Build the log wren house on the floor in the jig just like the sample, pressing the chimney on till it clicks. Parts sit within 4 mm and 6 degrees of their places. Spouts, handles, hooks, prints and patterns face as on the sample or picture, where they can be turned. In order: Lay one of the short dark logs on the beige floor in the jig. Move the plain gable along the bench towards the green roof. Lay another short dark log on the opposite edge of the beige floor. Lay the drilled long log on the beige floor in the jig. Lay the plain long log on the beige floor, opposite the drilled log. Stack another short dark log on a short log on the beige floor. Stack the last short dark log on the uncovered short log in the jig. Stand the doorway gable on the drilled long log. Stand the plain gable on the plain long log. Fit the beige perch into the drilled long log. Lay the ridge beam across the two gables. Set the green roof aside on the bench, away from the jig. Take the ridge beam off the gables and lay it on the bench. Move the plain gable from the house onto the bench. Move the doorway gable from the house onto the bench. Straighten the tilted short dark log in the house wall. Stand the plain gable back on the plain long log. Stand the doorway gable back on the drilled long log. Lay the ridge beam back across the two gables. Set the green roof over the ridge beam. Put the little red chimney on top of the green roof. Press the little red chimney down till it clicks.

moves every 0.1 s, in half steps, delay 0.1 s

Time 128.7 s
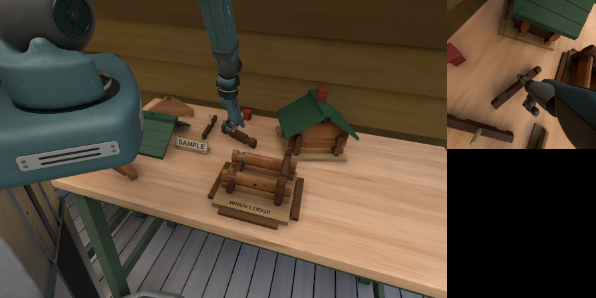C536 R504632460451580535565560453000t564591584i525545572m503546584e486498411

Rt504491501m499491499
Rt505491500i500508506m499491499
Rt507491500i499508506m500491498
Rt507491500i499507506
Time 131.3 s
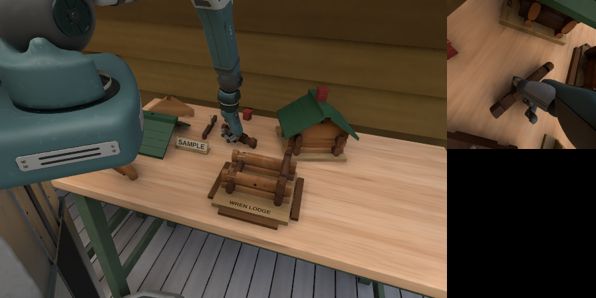C536 R505644460451580535565560454000t562583581i522552578m506533582e487508413

Rt499500497
Rt498500497
Rt497501497
Rt494502497
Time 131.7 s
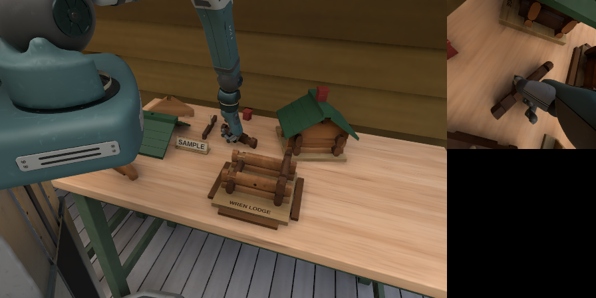C536 R505644460451580535565560454000t562583578i522552578m506533582e487509413

hold
hold
R500490496500502500500t496505498
R498480492500506500500t493508496
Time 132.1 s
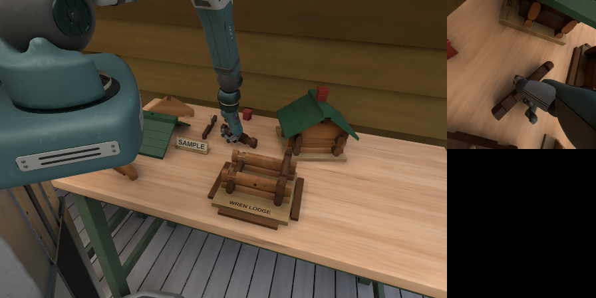C536 R505644460451580535565560454000t560584576i522552578m506533582e487509413

R499466482500514500500t490509494
R499456470500524500500t488508494
R498448460500532500500t488504496
R498446452500536500500t491501499
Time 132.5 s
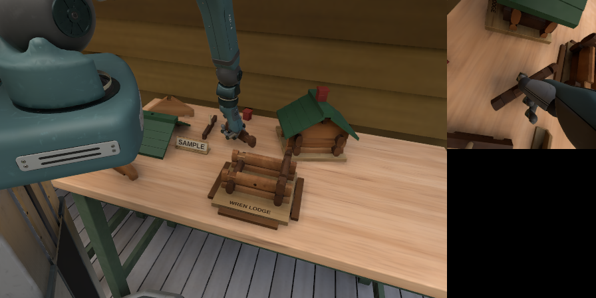C536 R505636456456580541559560446000t559591571i522552578m506533582e487501412

R500446450500540500500
R500450450500540500500
R502456450500540500500
R502466448500538500500
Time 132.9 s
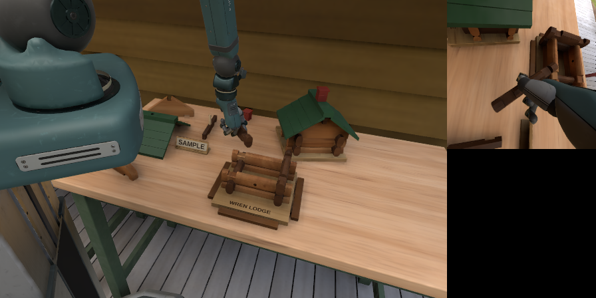C536 R505626446469580552541560432000t559589572i523552578m506533582e487487406

R504478446498538500500
R504490446498538502500
R506496448500540500500
R508500446500540500500
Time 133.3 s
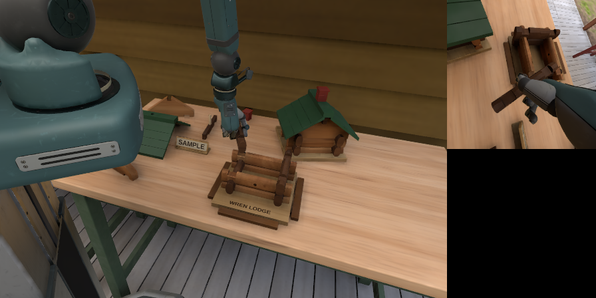C536 R506622435485580558521560423000t558589572i522552578m506533582e488480401

R508502446500540500500
R508504444498538500500
R508506446498536500500
R508506448500534500500
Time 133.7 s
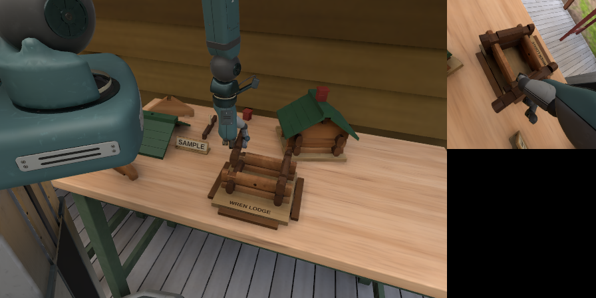C536 R509622423503580560495560420000t558590572i522552578m506533582e491478397

R506506460500526500500
R505504474500518500500
R503502488
hold
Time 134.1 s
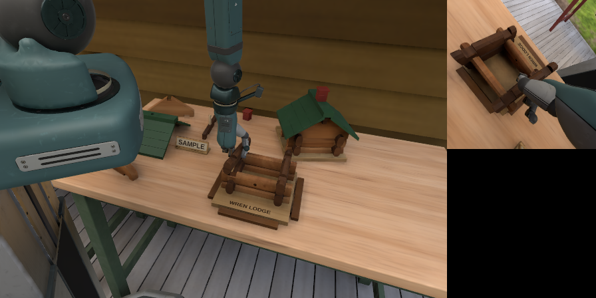C536 R510623417512580559485560422000t559589572i522552578m506533582e493478396

hold
hold
hold
hold
hold
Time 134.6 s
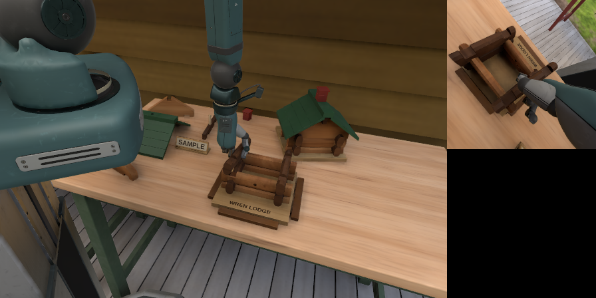C536 R510623417512580559484560422000t558589572i522552578m506533582e493478395

R498500500500496500500
R498502502500490500500
R496504504500486500500
R496504504500486500500
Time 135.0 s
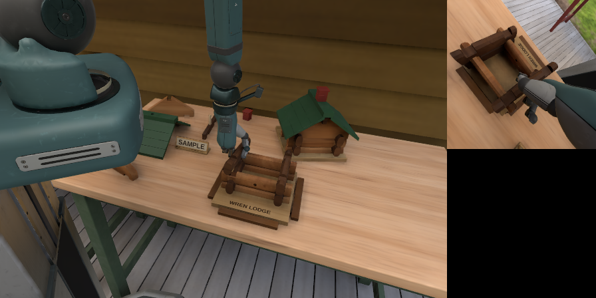C536 R510623417510580560487560421000t558589572i522552578m506533582e493478395

R498504502500490500500
R500506500
R500512500
R500516500
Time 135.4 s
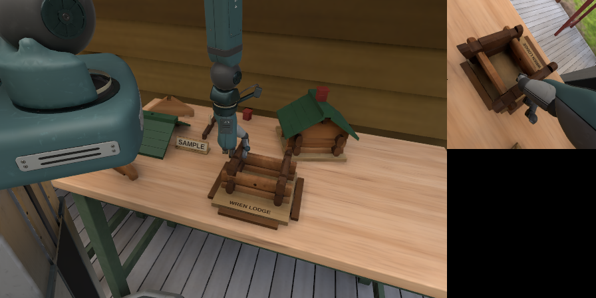C536 R509624417506580560493560421000t558590572i522552578m506533582e494479396

R500520500
R500520498
R500518498500502500500
R500510500500504500500
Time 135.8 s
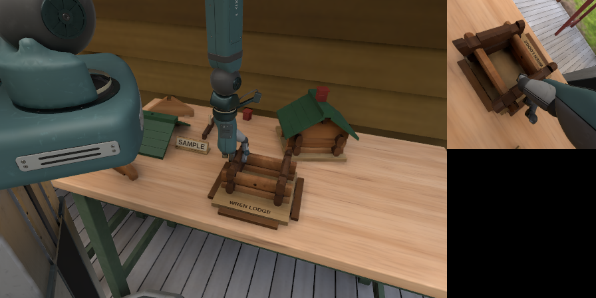C536 R509629417506580560493560421000t559589572i522552578m506533582e495483398

hold
R500502500
hold
hold
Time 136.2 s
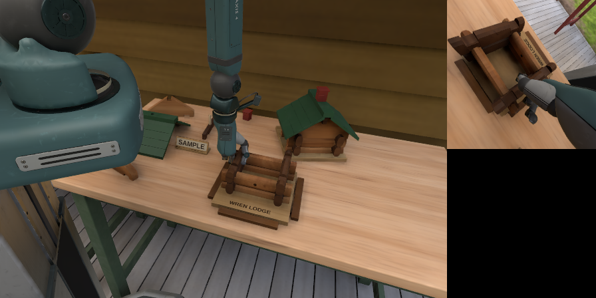C536 R509630417507580560491560421000t558589572i522552578m506533582e495484398

Rt509494505
Rt527478512
Rt529474511
Rt522478507
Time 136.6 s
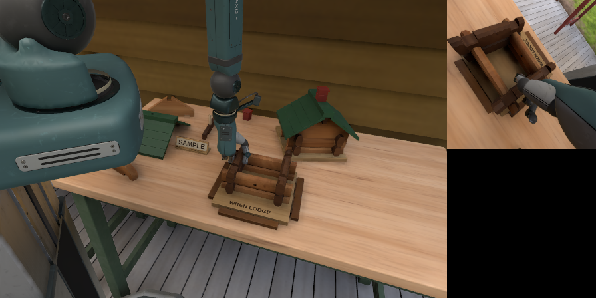C536 R509630417507580560491560421000t569583578i522552578m506533582e495484398

Rt503497502
Rt494506500
Rt491509499
hold
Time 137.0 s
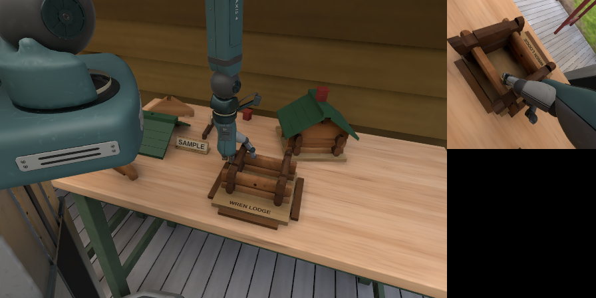C536 R509630417507580560491560421000t585568584i522552578m506533582e495484398

hold
R498478500
R496456500
R496446500
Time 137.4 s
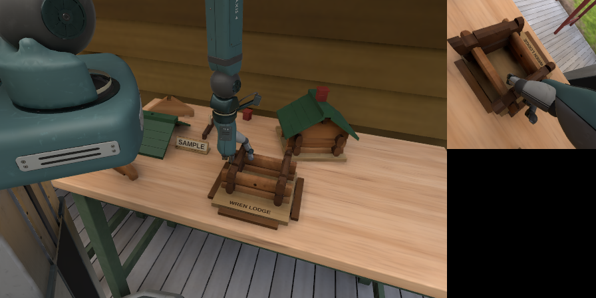C536 R509627418507580560491560421000t580573583i522552578m506533582e494480397

R496450500t498501500
R500466502t497501501
Rt497501501
R500500500t497501500
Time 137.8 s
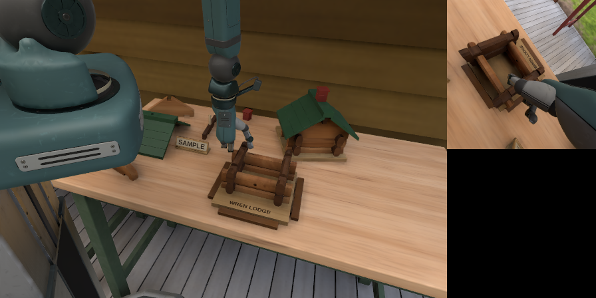C536 R509619418507580560491560421000t578574583i522552578m506533582e491474394

hold
R500498500t497508499i500505508m500510504
R500488500t491519496m499523507
R500478500m499520507
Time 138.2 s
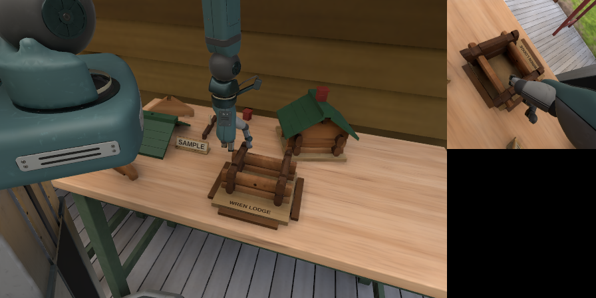C536 R509618418507580560491560421000t574579583i522555582m506539584e491473394

R498460500m499512503
R492448504500498500500m499505501
R471452513500492500500t497503500
R447466524500484500500m500502501
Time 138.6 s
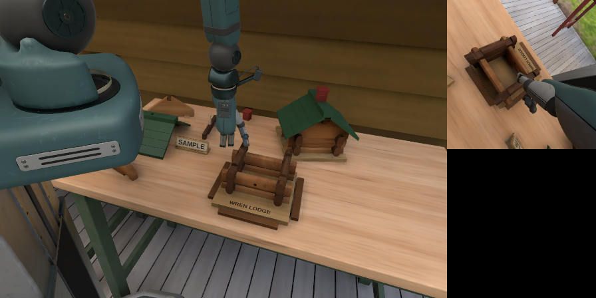C536 R508610418506580560492561421000t566594580i522557586m505557589e485465390

R420482535500476500500
R404492542500470500500
R392500539500468500500
R388500535500466500500
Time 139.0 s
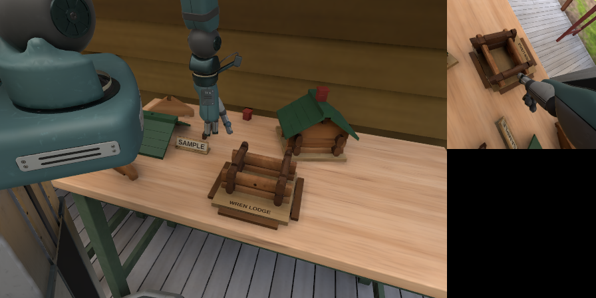C536 R490606426496580560506560421000t565596580i522557586m505558590e473463395

R387500527500466500500
R387500521500466500500
R383502513500464500500
R384502507500464500500
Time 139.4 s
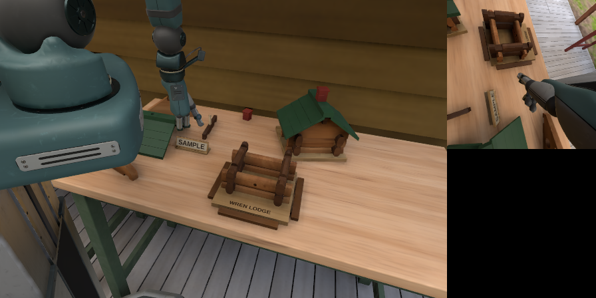C536 R469606431483580558523560424000t565596580i522557586m505558590e462462399

R384500499500464500500
R384500493500466500500
R385502485500466500500
R385502479500464500500
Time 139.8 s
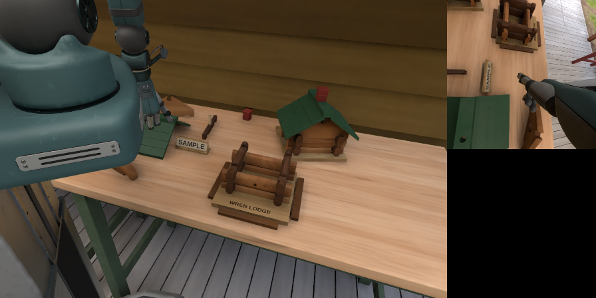C536 R444607431469580552541560431000t565596580i522557586m505558590e446462400

R387502473500464500500
R389504467500466500500
R396512463500468500500
R404522464500472500500
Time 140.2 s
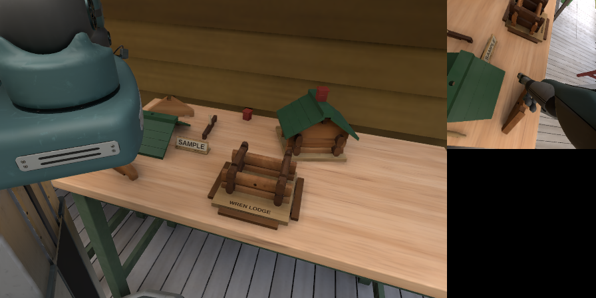C536 R417607424456580541558560445000t565596580i522557586m505558590e425462397

R427540471500478500500
R453554480500484500500
R480550489
R494538496
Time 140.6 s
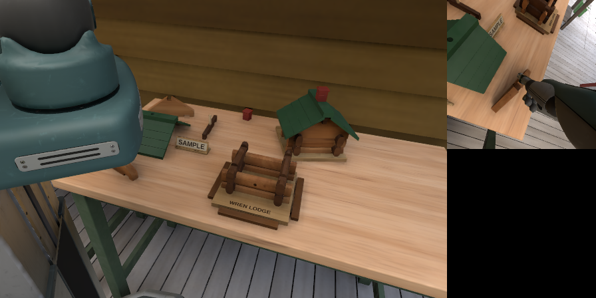C536 R404616419451580535565560454000t565596580i522557586m505558590e414471400

R500520498
R502508500
hold
R500500500
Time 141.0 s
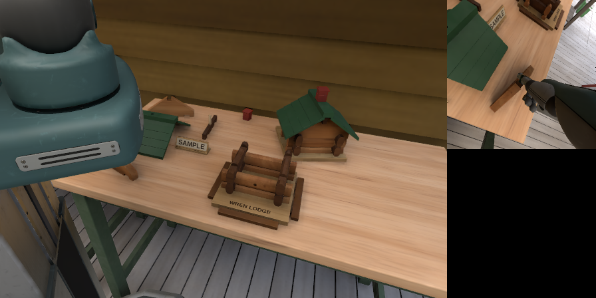C536 R404620418451580535565560454000t565596580i522557586m505558590e413473401

Rt504494502
Rt501491505
Rt501491505
Rt503491503
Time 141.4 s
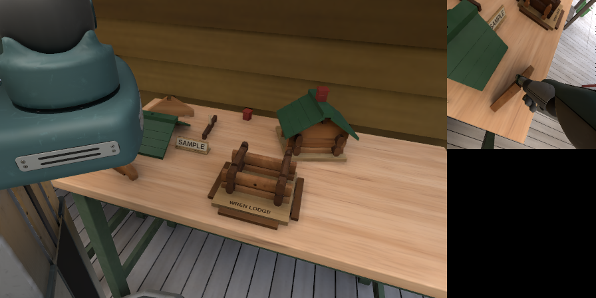C536 R403620418451580535565560454000t566588584i522557586m505558590e413473401

Rt505491501
Rt506491500
Rt506491500
Rt504494500
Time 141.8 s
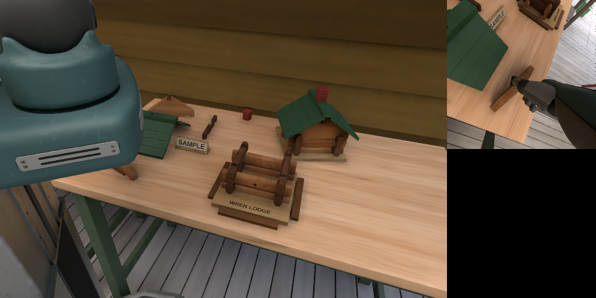C536 R403620418451580535565560454000t571579585i522557586m505558590e413473401

hold
hold
R502508500
R502520500
R502538502
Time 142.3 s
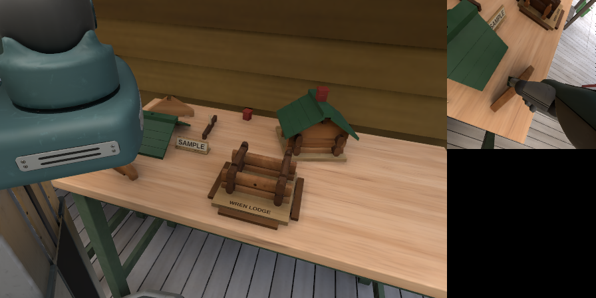C536 R404620418451580535565560454000t574574585i522557586m505558590e413474402

R502550502
R504552502
R504544502
R504530502
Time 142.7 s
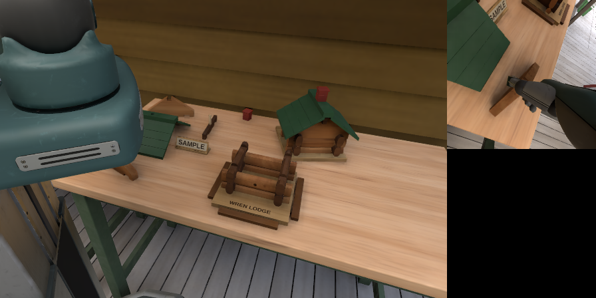C536 R404630419451580535565560454000t574574585i522557586m505558590e411482406

R502516502
R502506500t499501500
Rt499501499
hold
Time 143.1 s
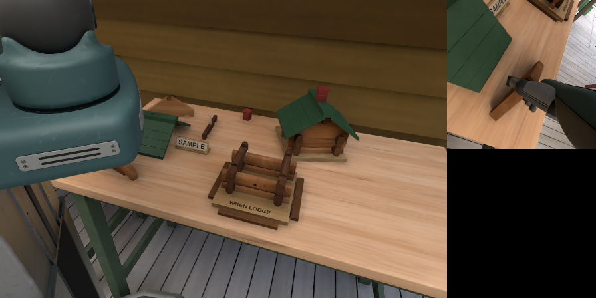C536 R404634419451580535565560454000t574574585i522557586m505558590e411487409

R500500500t499500499
Rt488509497
Rt489509497
Rt490507497
Rt490505495
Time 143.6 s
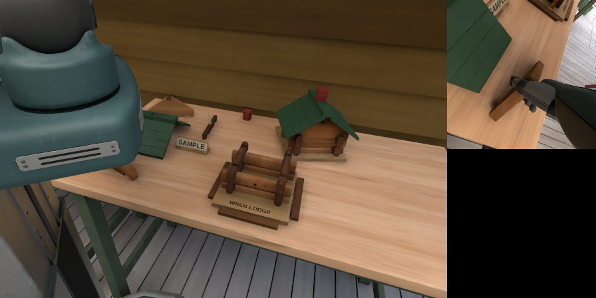C536 R404634419451580535565560454000t565581583i522557586m505558590e411487409

Rt491504494
Rt492504493
Rt492504494
Rt492504495
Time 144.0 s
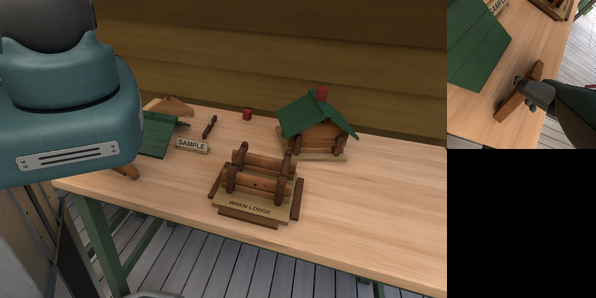C536 R404634419451580535565560454000t559585577i522557586m505558590e411487409

Rt491504495
Rt490505495
hold
hold
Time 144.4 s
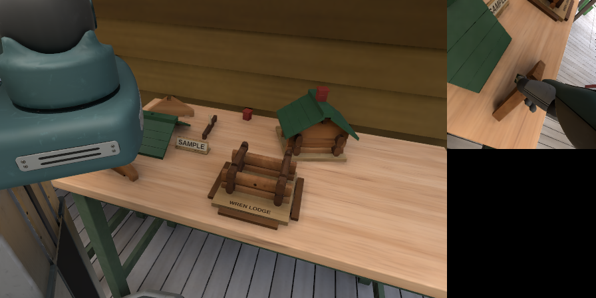C536 R404634419451580535565560454000t559587574i522557586m505558590e411487409

R504492502
R514482507
R535474516
R557468525500498500500
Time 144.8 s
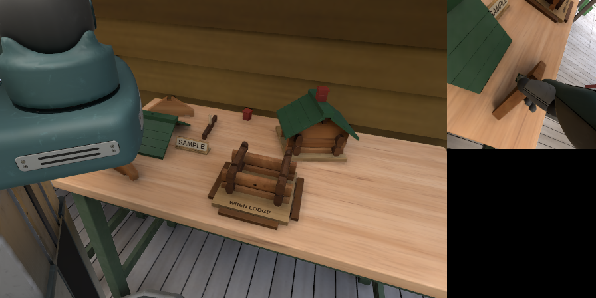C536 R406632420451580535565560454000t559588573i522558586m505558590e412485409

R581466534500496500500
R596468536500494500500
R605468535500494500500
R605466529500494500500
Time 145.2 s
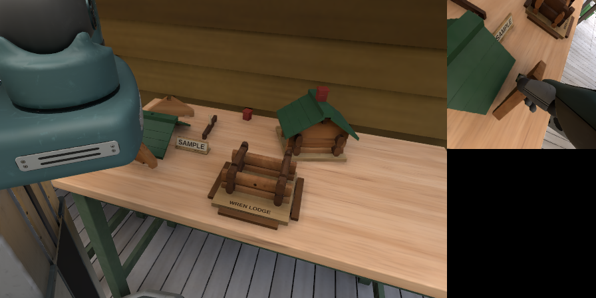C536 R421626426450580533566560455000t559588573i522558586m505558590e428479411

R607466519500494500500
R610466513500494500500
R610464505500492500500
R608462497500492500500
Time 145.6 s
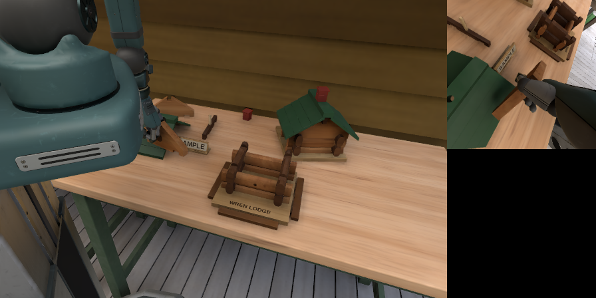C536 R446618431448580531569560459000t559588573i522558586m505558590e453471408

R607462485500494500500
R605464475500494500500
R602466462502492500500
R600470454500492500500
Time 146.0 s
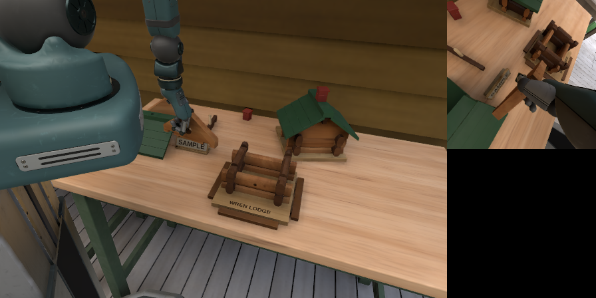C536 R468610427447580528571560463000t559588573i522558586m505558590e469465399

R597480444500494500500
R591490436500494500500
R585496428500492500500
R582500422500492500500
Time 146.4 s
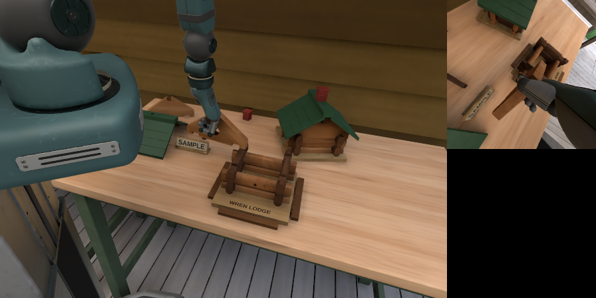C536 R486607416445580525572560466000t559588573i522558586m505558590e479462391

R578502415500494500500
R572506411500494500500
R564510411500494500500
R556512416500494500500
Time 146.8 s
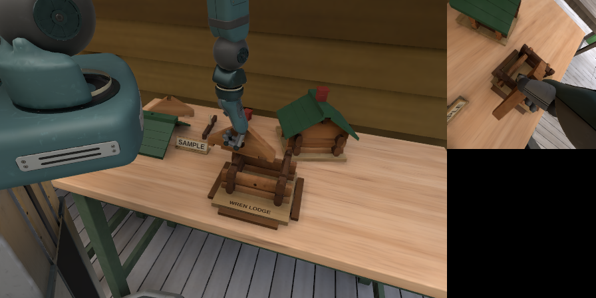C536 R503607397444580522574560470000t559588573i522558586m505558590e496462376

R541510436
R524508459
R511504480
hold
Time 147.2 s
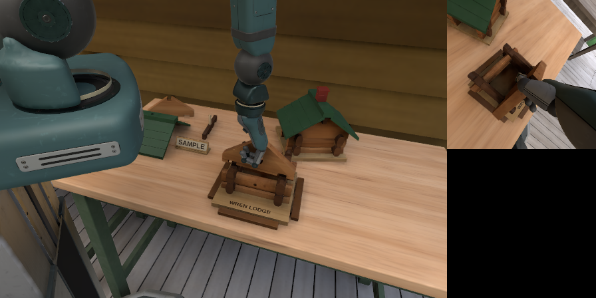C536 R511609385443580521574561471000t559588573i522558586m505558590e501464369

R500500500500498498500
hold
hold
hold
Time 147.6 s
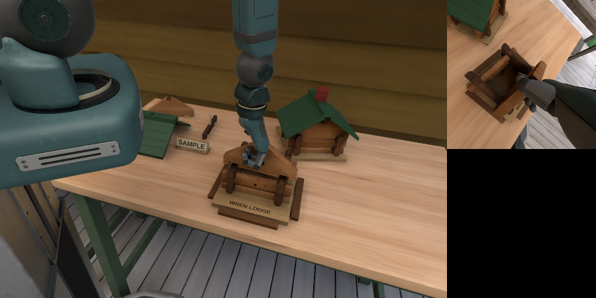C536 R511609384443580521575560472000t559588573i522558586m505558590e501464369

hold
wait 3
R498504500500496500500
R496508498500490500500
R498510498
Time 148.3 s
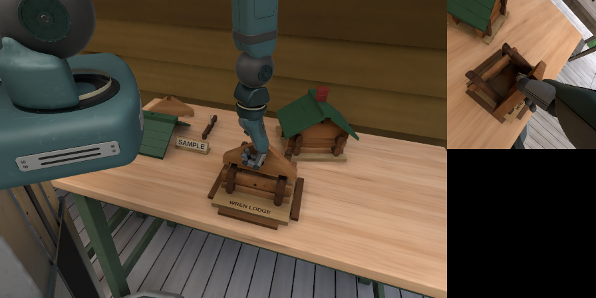C536 R511610384443580520575560474000t559588573i522558586m505558590e502464369

R500510498
R500516500
R500520500
R502516504
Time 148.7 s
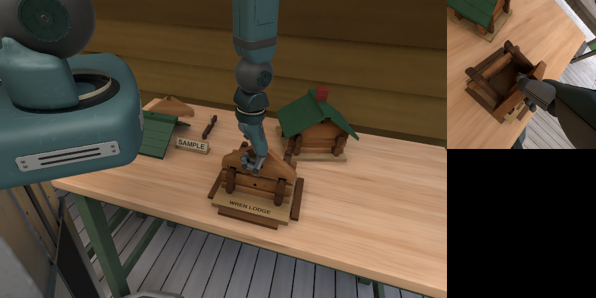C536 R510613384442580518576560475000t559588573i522558586m505558590e503466370

R502506506
R502502506
R502502504
R502504502t494500499
